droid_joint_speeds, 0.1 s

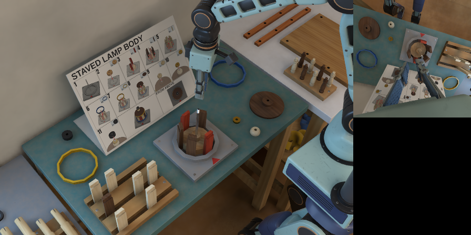R joints -35 16 -9 111 3 53 -10, 416 200 1042, 0 1 -100, -56 83 0, 24. Torso joints 394. Base. Camera -227 815 2028, 48 -39 -78, -62 -78 1

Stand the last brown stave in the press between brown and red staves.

[-0.01, -0.01, 0.00, 0.01, -0.01, 0.00, 0.01, 0.83, 0.000, -0.018, 0.091, 0.00]
